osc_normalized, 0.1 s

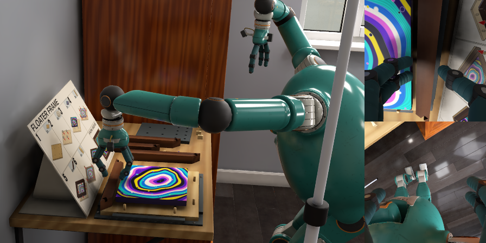R 281 -177 283, 0 0 -100, -17 -99 0, 113, tips 0 -65 145, 12 64 147, -12 65 146. L 566 483 69, -1 0 -100, 95 30 -1, 34, tips 0 26 145, 12 -25 147, -12 -25 147. Base. Camera -13 1618 736, 29 -89 -36, -94 -33 5

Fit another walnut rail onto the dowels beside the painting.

[0.000, 0.000, 0.000, 0.000, 0.000, 0.000, -0.78, 0.000, 0.000, 0.000, 0.000, 0.000, 0.000, 0.000, 0.000, 0.000, 0.000, 0.000, 0.024, 0.000, 0.000, 0.000, 0.46, 0.000, 0.000, 0.000, 0.000, 0.000, 0.000, 0.000, 0.000, 0.000, 0.000, 0.000, 0.000]
